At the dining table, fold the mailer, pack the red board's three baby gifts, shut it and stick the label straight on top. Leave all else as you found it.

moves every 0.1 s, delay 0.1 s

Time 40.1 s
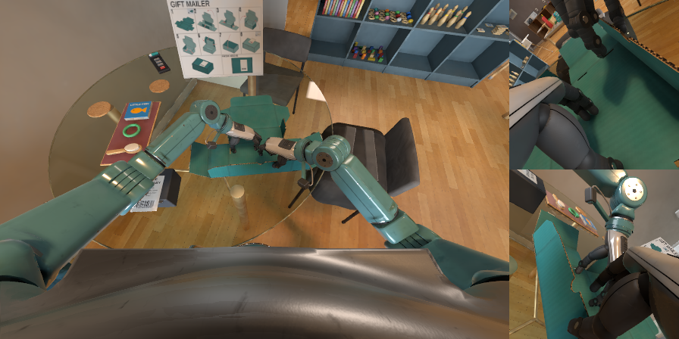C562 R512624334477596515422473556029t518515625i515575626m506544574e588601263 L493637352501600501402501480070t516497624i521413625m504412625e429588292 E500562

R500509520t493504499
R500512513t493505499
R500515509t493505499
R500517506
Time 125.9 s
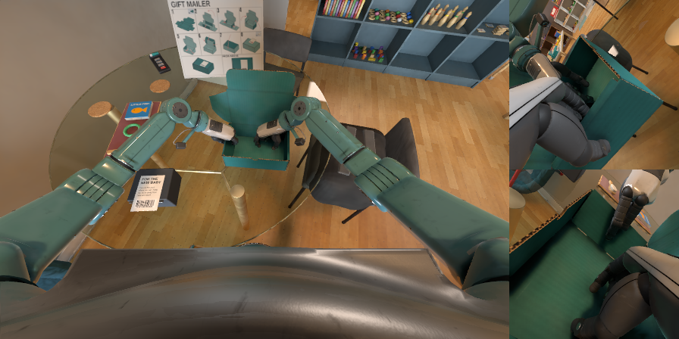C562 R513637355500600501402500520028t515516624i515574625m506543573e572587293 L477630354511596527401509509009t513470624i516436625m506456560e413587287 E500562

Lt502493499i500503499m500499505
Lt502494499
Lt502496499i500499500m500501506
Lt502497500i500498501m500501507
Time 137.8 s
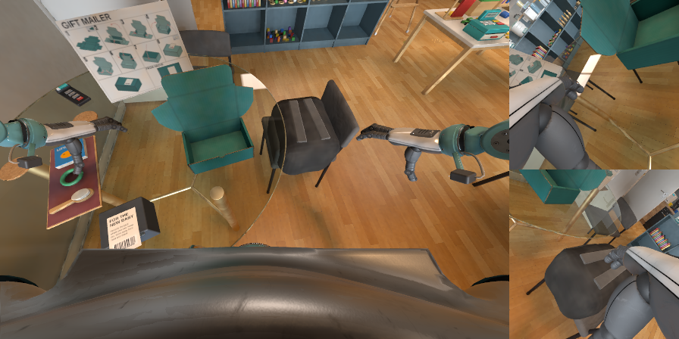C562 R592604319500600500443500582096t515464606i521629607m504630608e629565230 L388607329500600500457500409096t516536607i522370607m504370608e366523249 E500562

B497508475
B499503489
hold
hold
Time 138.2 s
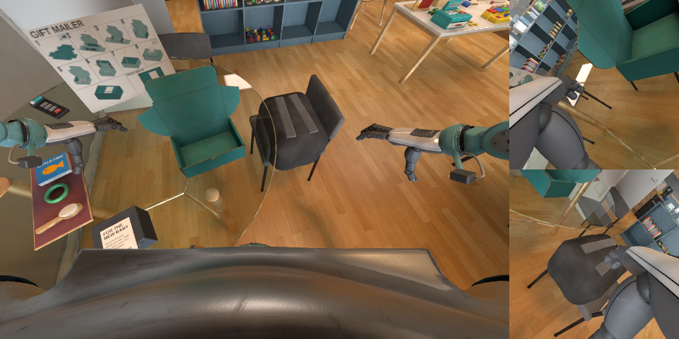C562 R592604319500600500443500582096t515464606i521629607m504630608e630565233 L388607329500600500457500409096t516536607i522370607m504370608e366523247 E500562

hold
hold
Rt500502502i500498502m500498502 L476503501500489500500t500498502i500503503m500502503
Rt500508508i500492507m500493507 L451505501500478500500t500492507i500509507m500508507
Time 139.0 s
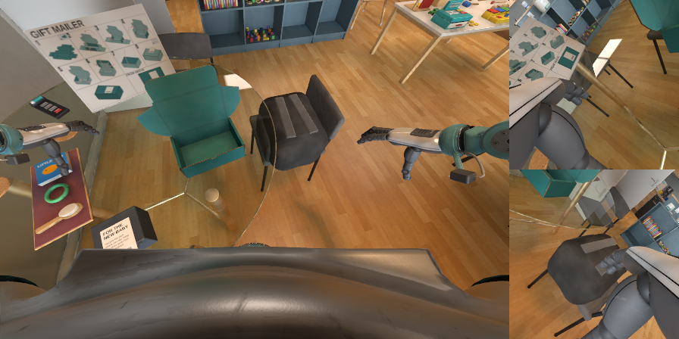C562 R592604319500600500443500582096t515476616i521616618m504617619e630565233 L362610329500600501496501400096t515524616i521384618m504383619e367520248 E500562

Rt500503502i500487506m500487505 L439506501500473501500t500497502i500503502m500503502
Rt500503502i500485504m500487502 L439506502501473501500i500499499m500499500
Rt500505503i500488501m500488500 L440506502501473501500t500500499i500505502m500504501e502510519
Rt500508504i500493499m500488500 L442506502501474501500t500505497i500501501m500501501e503512523
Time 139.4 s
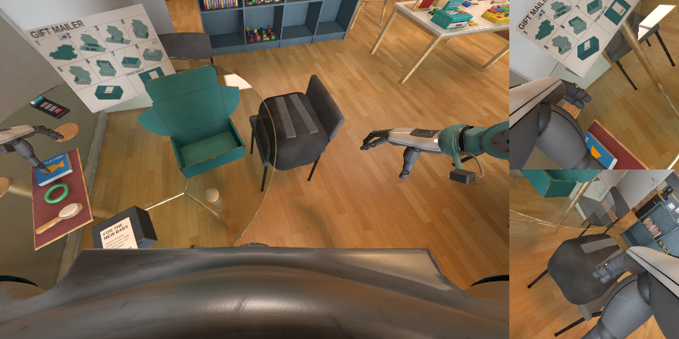C562 R592604319500600500443500582096t515481620i521596627m505601625e630565233 L337612330500600501535501406096t516520619i521387619m504386621e367524253 E500562

Rt500511504i500496498m500488500e500500500 L452505501500478501500t500499500i500497499m500499500e504512523
Rt500513503i500493499m500488500 L465504501500484500500t500491503i500501500m500502500e503510520
Rt500511502i500489500m500488500 L481502501500491500500t500499500i500500501m500500501e502505512
Rt500510500i500488500m499488500 L493501501500497501500t500501500i500501501m500500501
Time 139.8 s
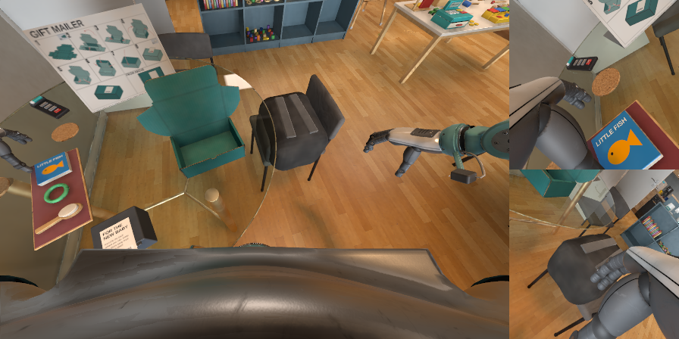C562 R592604319500600500443500582077t515495624i521587625m505585625e630565233 L319613331500600501560501420096t515517620i521388620m504388621e369528260 E500562

Rt500511500i500488500m499488500 Lt500495502i500505502m500503501
Rt500510500i500488500m500488500 L500501499t500501500i500501500m500501500
Rt500511500i500489500m500495500 Lt500501500i500498499m500499500
Rt500511500i500494500m500495500
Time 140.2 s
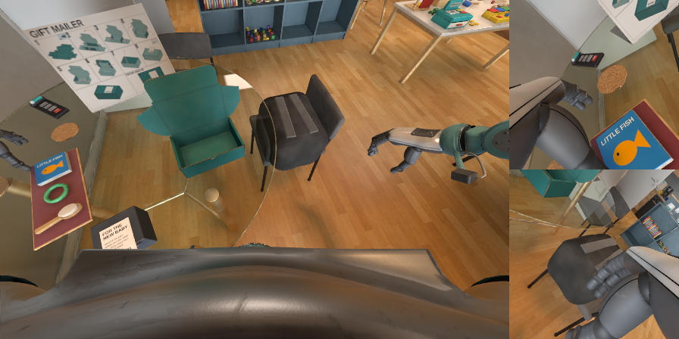C562 R592603318500600500443500582049t515507625i521572626m504570625e630565233 L318613330499600501560501420096t515517620i521390621m504389622e369528261 E500562

Rt500511500i500496500
Rt500512500
Rt500508500
Rt501507499i500495499m500497500
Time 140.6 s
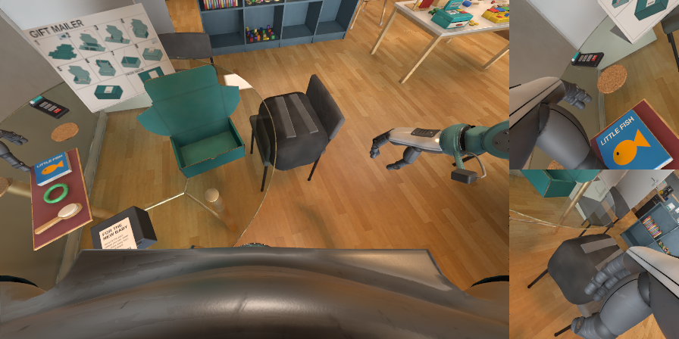C562 R592604318500600500443500582030t515521625i521566626m504567625e630565233 L318613331499600501560501420096t515518620i521388620m504387622e369528261 E500562

Rt500502500i501500500m500499500
Rt500504499i500499499 L500502501
Rt500502500i500503500m500501500 L500507501
Ri500502500m500501500 L500511502
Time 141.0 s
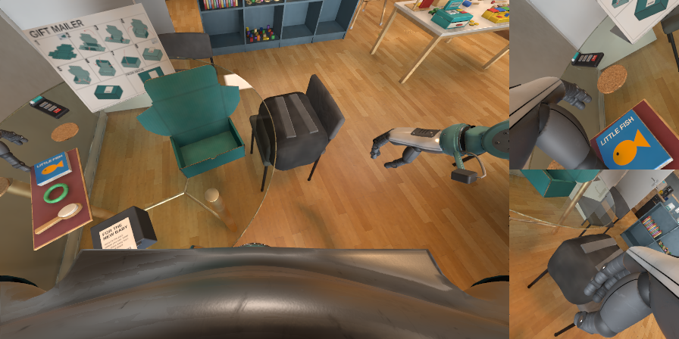C562 R592604319500600500443500582025t515525624i521565625m504565625e630565233 L318614331499600501560501420096t515518620i521388620m504387622e369528261 E500562

L501512502500501500500
L501512502e502508505
L501512501e502507507
L501512502e502508508
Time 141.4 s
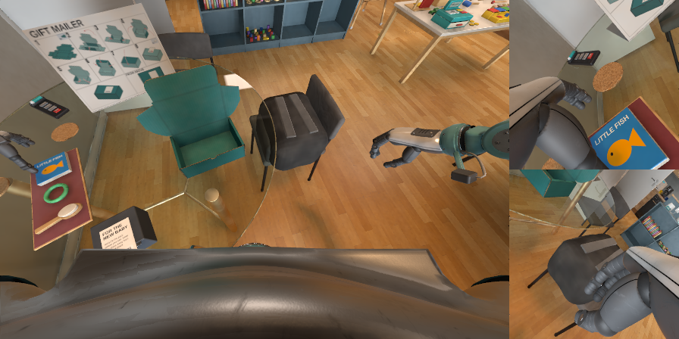C562 R592604319500600500443500582024t515527624i521566625m504566625e630565233 L319619332499600501560501420096t515519620i521388620m504387622e369532264 E500562

L502513502500501499500e506504512
L501512501e507503516
L500506501501500501500e504500511
L500503500
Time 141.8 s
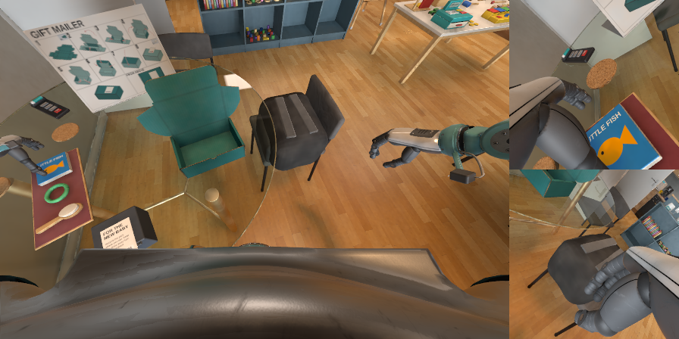C562 R592604319500600500443500582024t515527624i521566625m504566625e630565233 L319625332500600501559501419096t515519620i521388620m504387622e371534269 E500562

hold
hold
hold
L500499500
L499497499
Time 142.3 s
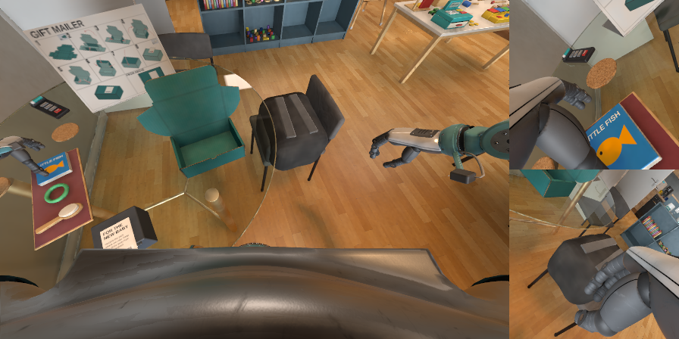C562 R592604319500600500443500582024t515527624i521566625m504566625e630565233 L319625332499600502559502419096t515519620i521388620m504387622e371534269 E500562

L497494499500501500500
L495490497
L493485496501501500500
L492483493502502499500e494495483
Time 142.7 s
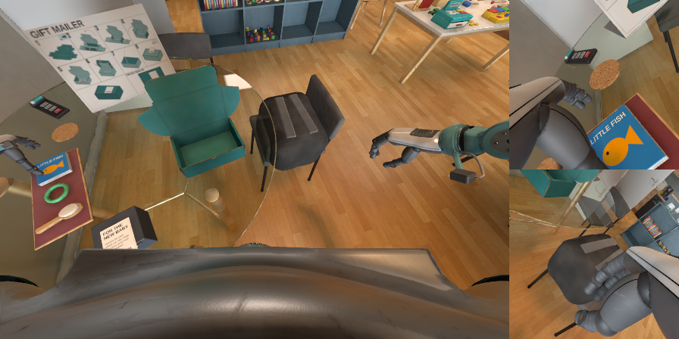C562 R592604319500600500443500582024t515527624i521566625m504566625e630565233 L317621331499600502558502419096t515519620i521388620m504387622e370532267 E500562

L490482491e493498478
L489481489501502500500e492499477
L490482487501502500500e493499475
L491485484501502499500e493504473
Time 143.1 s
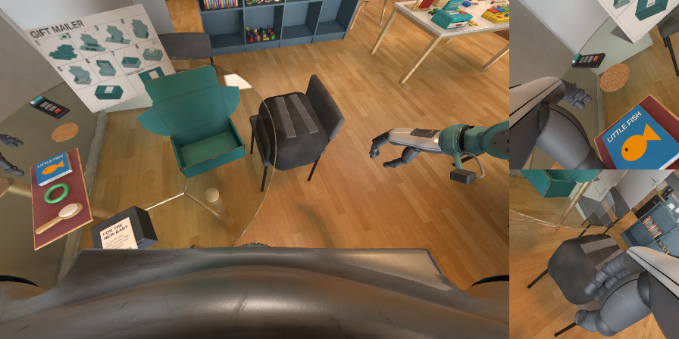C562 R592604319500600500443500582024t515527624i521566625m504566625e630565233 L313613327500600504556504417096t515519620i521388620m504387622e367531257 E500562

L491489483e494508474
L492493483500501499500e496512475
L495497485e497517477
L497502487e498521480
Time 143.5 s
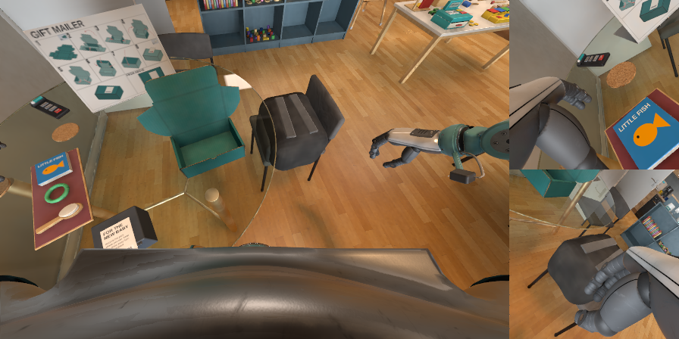C562 R592604319500600500443500582024t515527624i521566625m504566625e630565233 L310610320501600505554503416096t515519620i521388620m504387622e365537246 E500562

L500506490499500499500e501524485
L502509495e502528489
L505510501499499500500e503530494
L506511505498499500500e506529499
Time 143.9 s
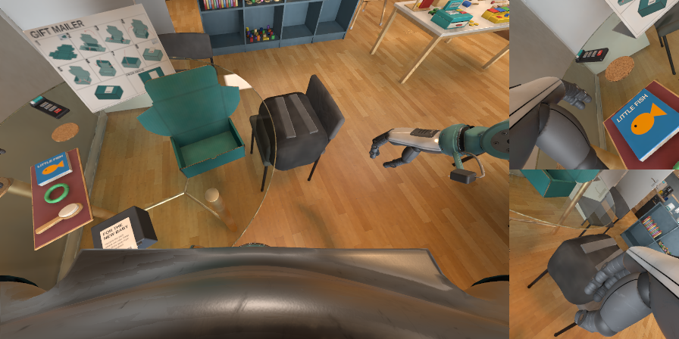C562 R592604319500600500443500582024t515527624i521566625m504566625e630565233 L311613317502600503555502416096t515519620i521388620m504387622e366548241 E500562

L508510510e507528504
L509509514499499501500e508527508
L509507517499498501500e509525512
L509504519499498501500e509521514
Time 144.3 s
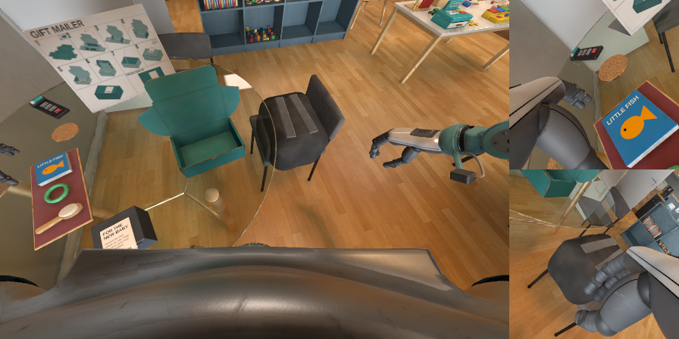C562 R592604319500600500443500582024t515527624i521566625m504566625e630565233 L314616323502600502556501417096t515519620i521388620m504387622e369559245 E500562

L509503518499498501500e509518514
L509501518e508514514
L507498516500499502500e507511513
L506498513e506508510
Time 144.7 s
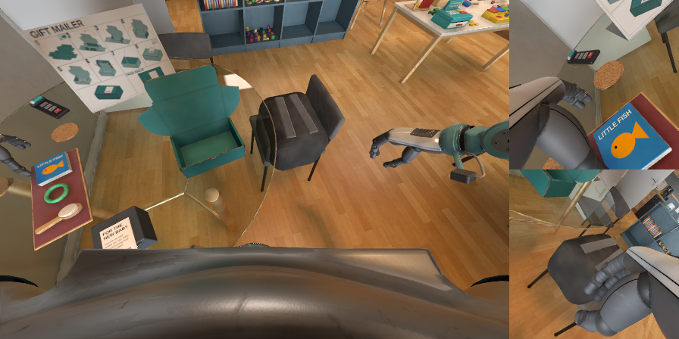C562 R592604319500600500443500582024t515527624i521566625m504566625e630565233 L318617330500600501558501419096t515519620i521388620m504387622e372565251 E500562

L504498510500499501500e505505507
L503499506e503504505
Le501502501
hold
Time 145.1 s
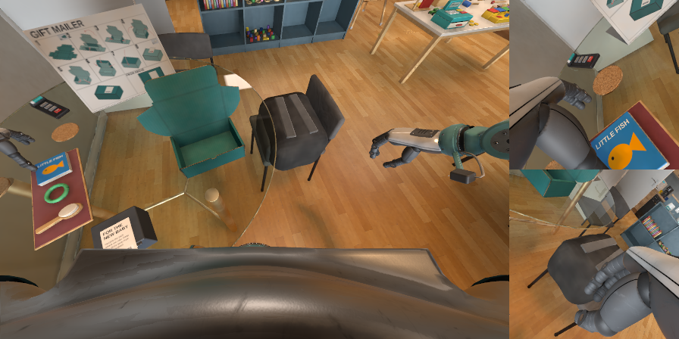C562 R592604319500600500443500582024t515527624i521566625m504566625e630565233 L319616333499600501559501419096t515519620i521388620m504387622e374567253 E500562

hold
hold
L500518500500498500500
L500535500500497500500
L501540500500497500500
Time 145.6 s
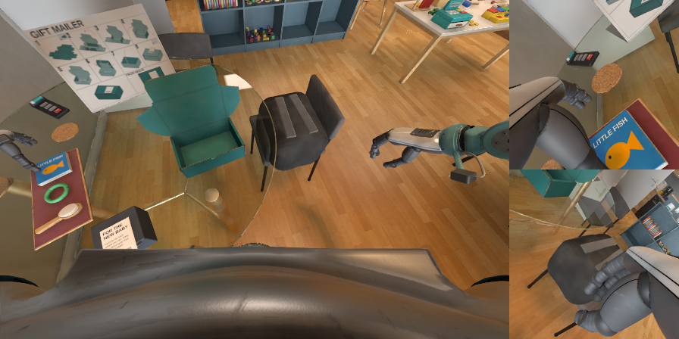C562 R592604319500600500443500582024t515527624i521566625m504566625e630565233 L319623333499600501561501420096t515519620i521388620m504387622e375570254 E500562

L500533500
L500524500
L500516500
L501509500
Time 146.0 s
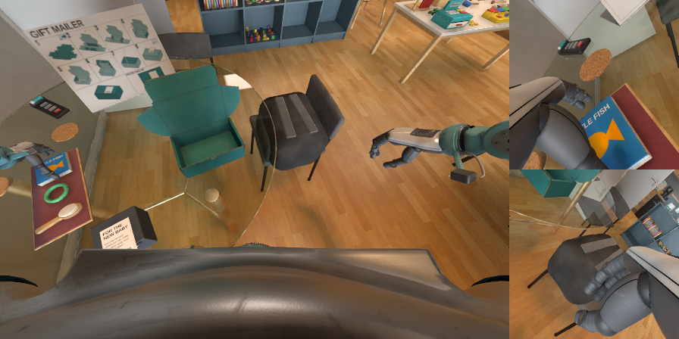C562 R592604319500600500443500582024t515527624i521566625m504566625e630565233 L319634333499600501562501421096t515519620i521388620m504387622e378573258 E500562

hold
hold
Lt500497502i500502502m500504502
Lt500492504i500508504m500509503
Lt500488505i500513505m500513503
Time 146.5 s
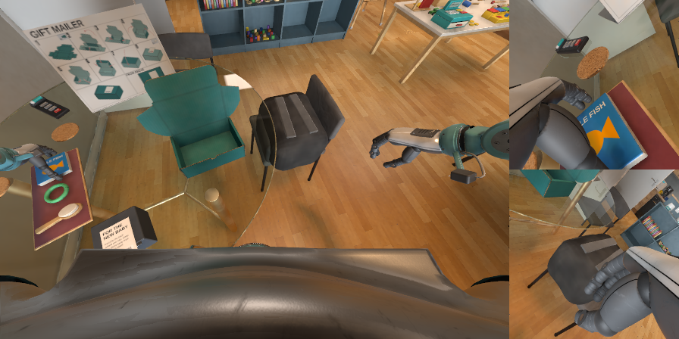C562 R592604319500600500443500582024t515527624i521566625m504566625e630565233 L320635333499600501562501421096t515517621i521388621m504389623e379574258 E500562

Lt500488503i500513503m500512501
Lt500497501i500501500m500499500
Lt500488503i499504502m500500501
Lt500477504i499510503m500504501
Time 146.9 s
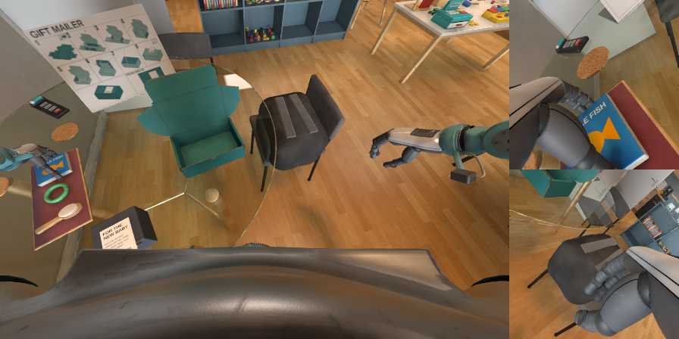C562 R592604319500600500443500582024t515527624i521566625m504566625e630565233 L320635333499600501562501421096t515511623i521397624m504396625e379574258 E500562

Lt500474504i499516504m500508501
Lt500473503i500520504m500512500
Lt500472503i500520504
hold
Lt501470504i499517504m500509501
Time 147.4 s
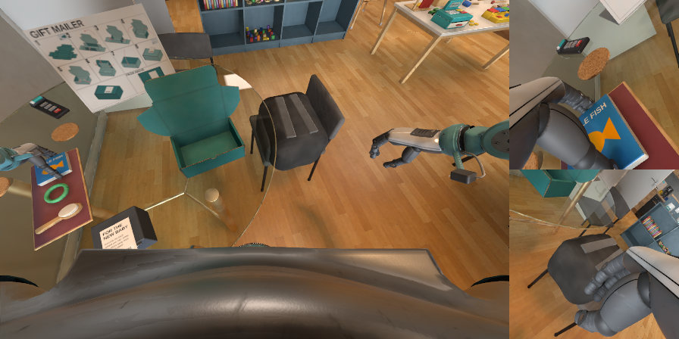C562 R592604319500600500443500582024t515527624i521566625m504566625e630565233 L319635333499600502562502421096t515510624i521398626m504399626e378574258 E500562

hold
L500500499
L500492499
L500480500
L505462500
L513452498500503500500
